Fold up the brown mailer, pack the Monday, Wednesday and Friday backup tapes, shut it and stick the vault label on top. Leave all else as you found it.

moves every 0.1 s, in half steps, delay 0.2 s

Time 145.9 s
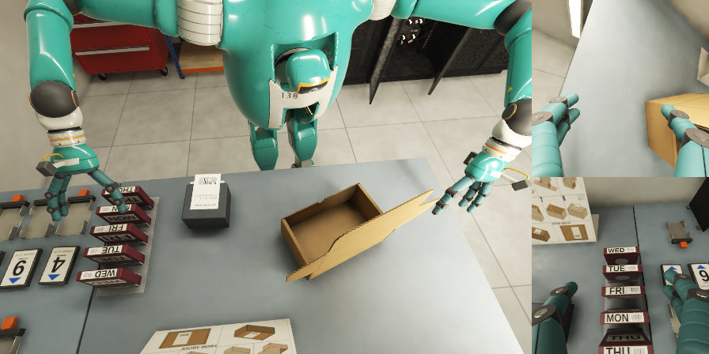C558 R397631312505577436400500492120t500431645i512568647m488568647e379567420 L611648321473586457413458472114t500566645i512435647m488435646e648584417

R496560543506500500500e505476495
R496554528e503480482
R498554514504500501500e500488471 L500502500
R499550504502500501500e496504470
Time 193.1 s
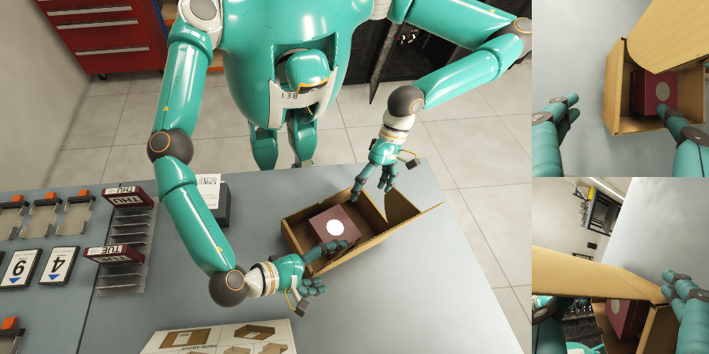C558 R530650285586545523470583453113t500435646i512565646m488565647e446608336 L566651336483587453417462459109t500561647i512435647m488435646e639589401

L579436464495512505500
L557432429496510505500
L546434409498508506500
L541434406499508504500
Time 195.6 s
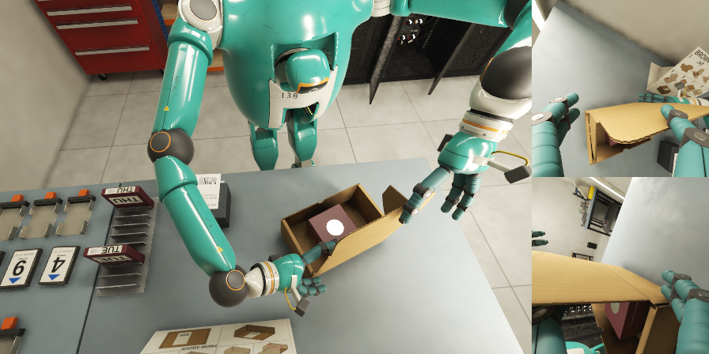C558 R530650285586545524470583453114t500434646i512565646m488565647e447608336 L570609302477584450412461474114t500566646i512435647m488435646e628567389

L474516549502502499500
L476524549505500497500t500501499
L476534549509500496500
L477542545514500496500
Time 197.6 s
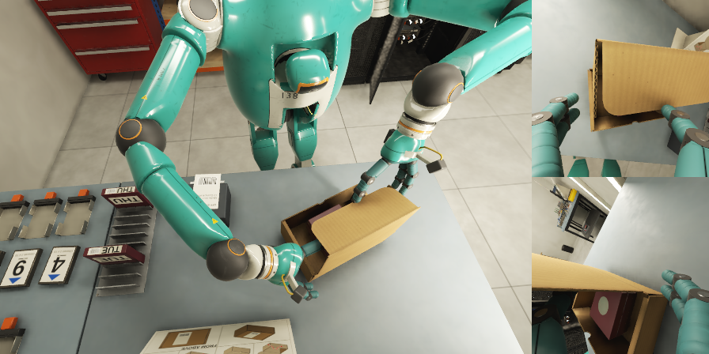C558 R526647283579561503453564439114t500434646i512565646m488565647e434601337 L559629322483592465412470464114t500566645i512435647m488435646e628570388

R437506516503504511500 L499508502
R435506502507502510500 L494516515504498499500
R434502492508502508500e476482510 L486528527507498498500
R439488479506502508500t500499500 L481540536507500498500
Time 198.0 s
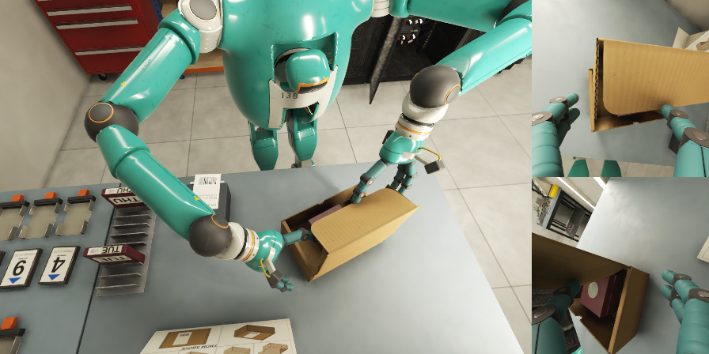C558 R513649287572569498443558441113t500435646i512565646m488565647e421594341 L559630323483592465412470464114t500566646i512435647m488435646e628570388

R449474473506502510500 L481548538507500498500
R465464476504502509500 L483554537507498496500t500497500
R481464480502500507500 L485558531507498496500
R491478487 L490556522507498496500t500497500
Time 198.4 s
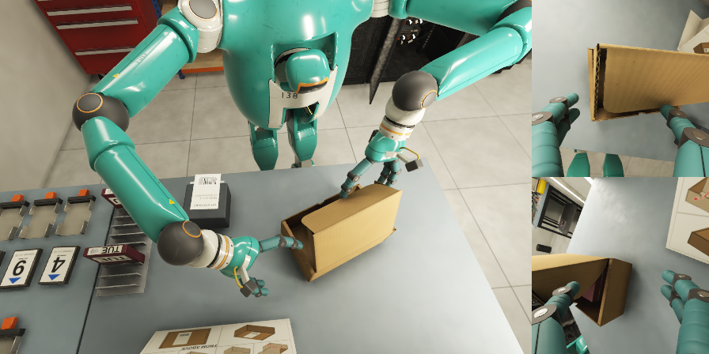C558 R501645283568574500439556445114t500434646i512565646m488565647e418590342 L555638331484594469412472462114t500566646i512435647m488435646e628573387

R497492495502500501500 L494546515507498496500
R501500498 L498526508
L500510500
hold
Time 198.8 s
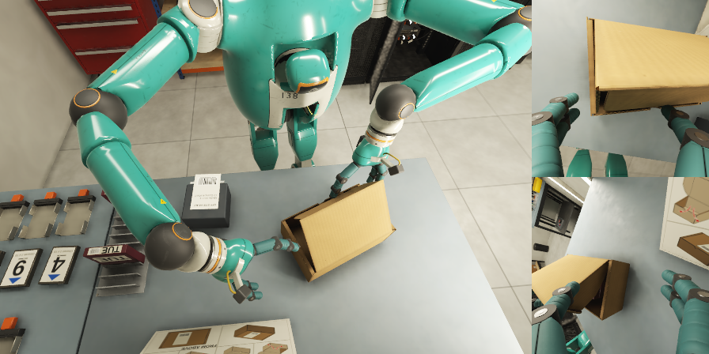C558 R499641281566575501438556445114t500434646i512565646m488565647e418587341 L553648336486595473411476461114t500566645i512435647m488435646e626579385

L503502497
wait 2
R519500514498502506500
R538498527499504510500 Lt500498501
R550498537498506514500
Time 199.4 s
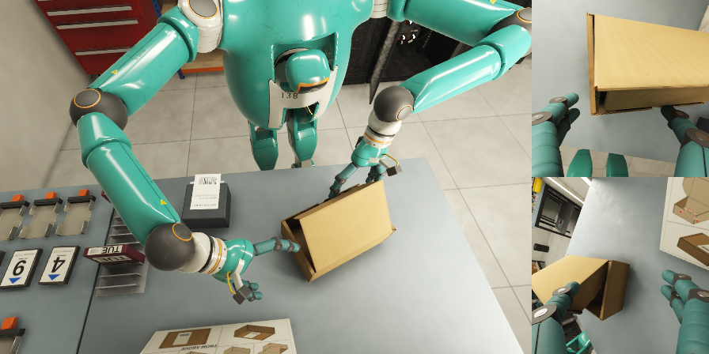C558 R499641281566575500437555445114t500434646i512565646m488565647e418587341 L553649336486595474411476461114t500566645i512435647m488435646e626579385

R553504542498506516500
R542514543497504512500 L501504498
R526520541498502508500 L498508501501498498500
R508522531 L497512503503498497500
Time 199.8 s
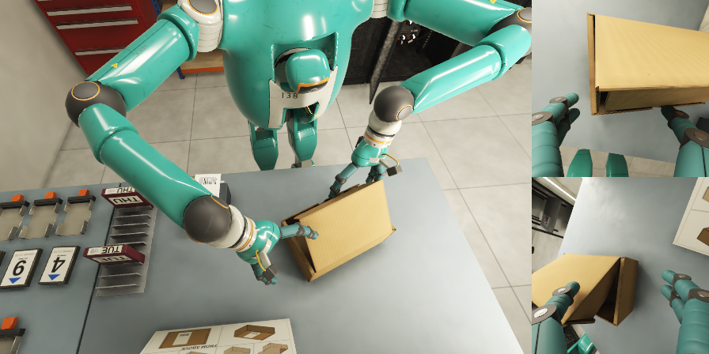C558 R510642289558582497430548447114t500434646i512565646m488565647e420582340 L553649336486595474411476461114t500566646i512435647m488435646e626579385

R499522525499500502500 L498510501
R496524520499500502500t500500499 L499510502
R495524517 L499510502
R496524515e495500503 L499510502
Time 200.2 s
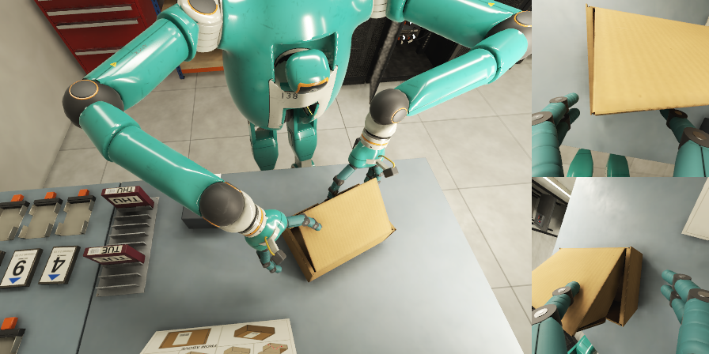C558 R511646295556583495428545448114t500434646i512565646m488565647e420582340 L552651337488596475411478460112t500564646i512435647m488435646e625580384

R494524515t500499500 L500510500t500501500
R494522513 L500506500
R494522513
R497516510 Lt500501499
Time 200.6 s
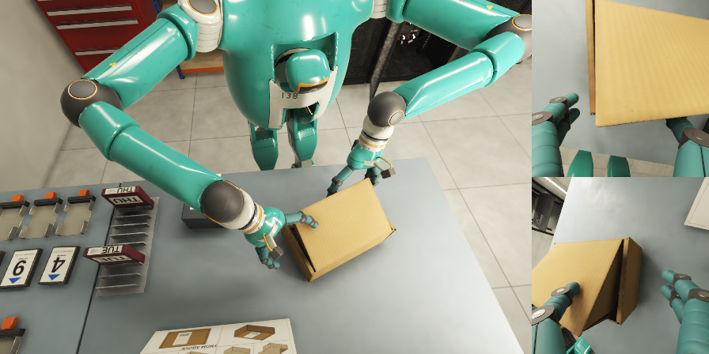C558 R510650298556583495428546448114t500434645i512565646m488565647e418582341 L552653338488596475411478460112t500564646i512435647m488435646e625582384

R498510506 Lt500501499
hold
Lt500502499
hold
Rt500501501
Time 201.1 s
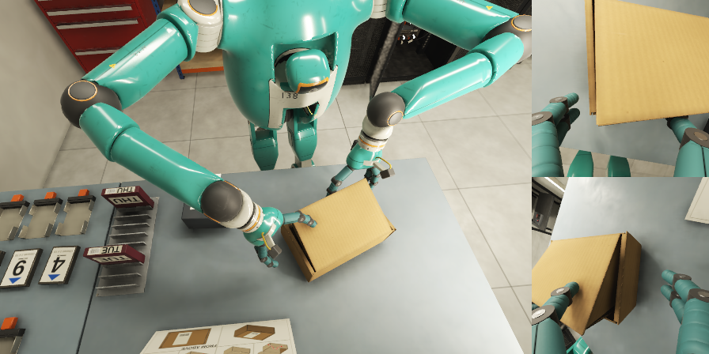C558 R510652299556583495428546448115t500433645i512565646m488565647e417583342 L552654338488596475411478460114t500566645i512435647m488435646e625582383

R499508504
R495516509 L498496501
R491528516 L496494507
R490536520 L491486516t500501500
R491538518 L493476523e501478502
R494534513 L509462527500498500500
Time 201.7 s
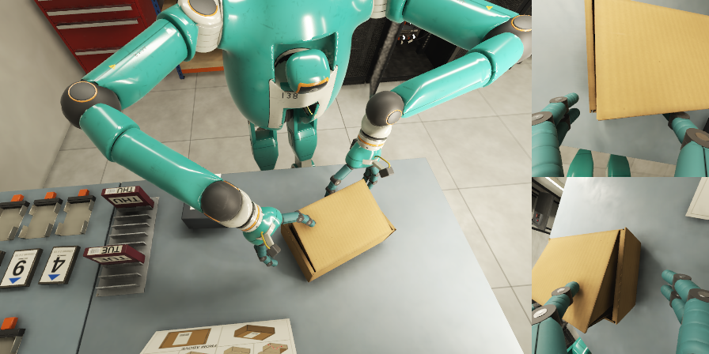C558 R509654300556583495428546448115t500433646i512565646m488565647e417584342 L551653339488596475411478460114t500566645i512435647m488435646e624582383

R495528509t500502500 L528452525t500499500
R496526507 L544446521501500498500
R496524505 L551446517
R497514503 L546452513502500499500
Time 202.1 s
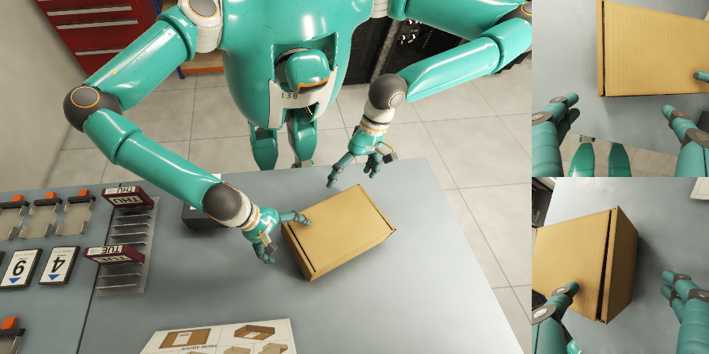C558 R508661303556583495428545448115t500433646i512565646m488565647e416586343 L553646344488596474411478459115t500567645i512435647m488435646e628576387

R499504502 L537464510
R500486500t500503501 L519480505
R500466500 L506494502
R501452498
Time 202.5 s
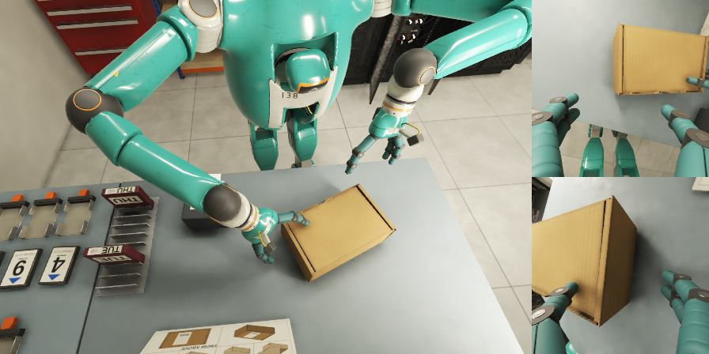C558 R507663304556583495428546448115t500432645i512565646m488565647e415588343 L563636347489596475411480459114t500566645i512435647m488435646e635569395

R500456500t500499500
R500472500
R500490500
hold
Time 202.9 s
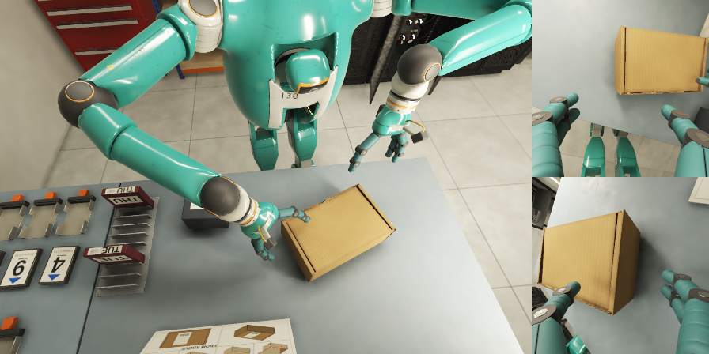C558 R507655304555583495428545447113t500435646i512565646m488565647e414584344 L563635348489596475411480459114t500566645i512435647m488435646e635569396

L500500500
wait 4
R499500502
hold
R500500500
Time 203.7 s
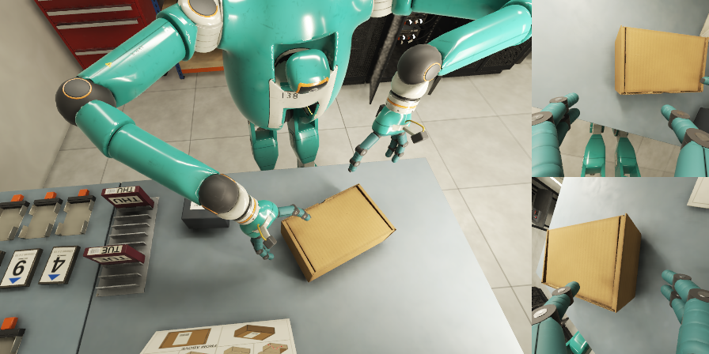C558 R507654304555583495428545447114t500434646i512565646m488565647e414583344 L563635348489596475411480459114t500566645i512435647m488435646e635569396

hold
B498502497
B493508487
B487517473
B481525461
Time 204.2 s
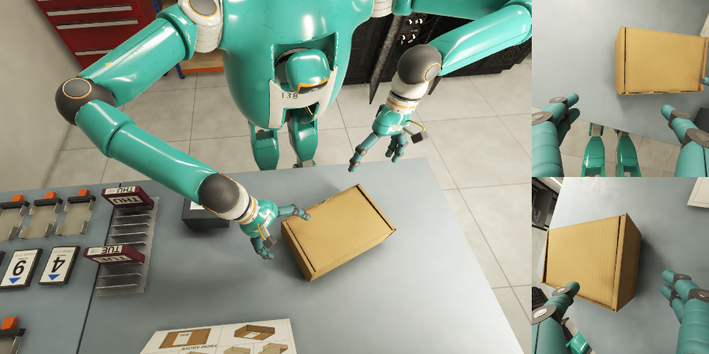C558 R507654304555583495428545447114t500434646i512565646m488565647e414583344 L563635348489596475411480460114t500566645i512435647m488435646e635569396

B477530454
R504498503 B476531453
B478528456
B482523463
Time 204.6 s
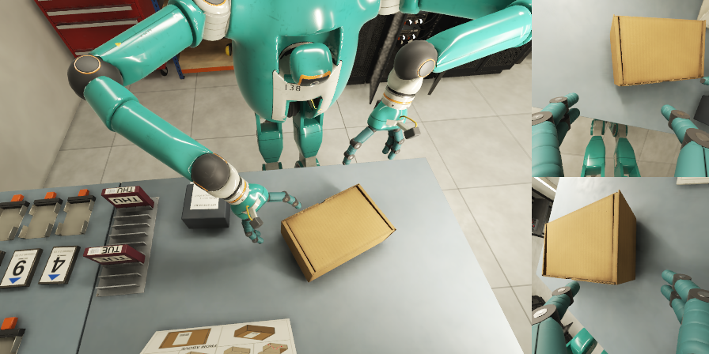C558 R501654316555583489423545455114t500434646i512565646m488565647e412583365 L561635353487596477407480469114t500566645i512435647m488435646e638569393

B488516474
B494507488
hold
hold
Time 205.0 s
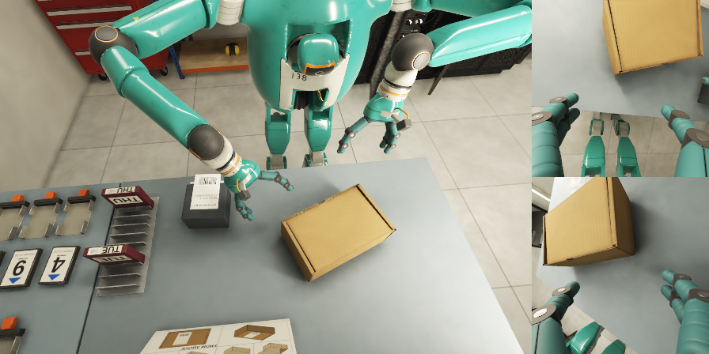C558 R496654329553583483418545464114t500434646i512565646m488565647e413583387 L560635359484596478404480480114t500566645i512435647m488435646e640569390

hold
hold
hold
hold
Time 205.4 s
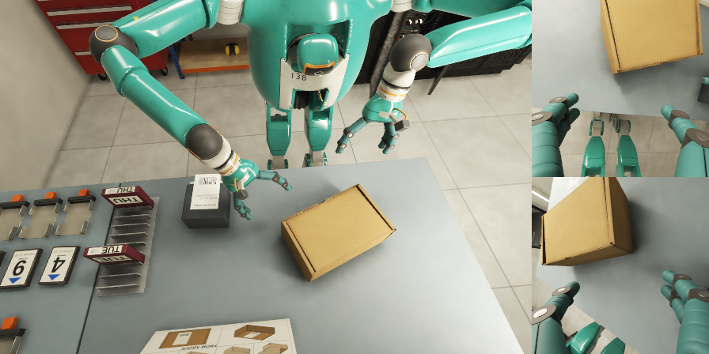C558 R495654328553583483418545465114t500434646i512565646m488565647e413583388 L559635358484596478404480480114t500566645i512435647m488435646e640569390

hold
hold
Rt500499500i500502500m500501500
Rt500496500i500504501m500504500
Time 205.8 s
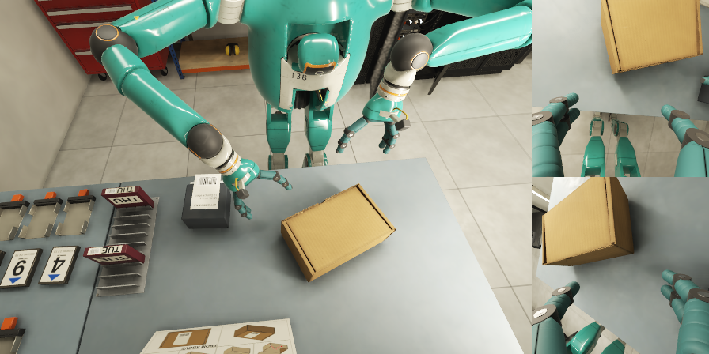C558 R495654329553583483418545464114t500434646i512565646m488565647e413583388 L559635358484596478404480480114t500566645i512435647m488435646e640569390

Rt500493500i500507500m500507500
Rt500493500i500507500m500507500
Rt500495500m500505500
hold
hold
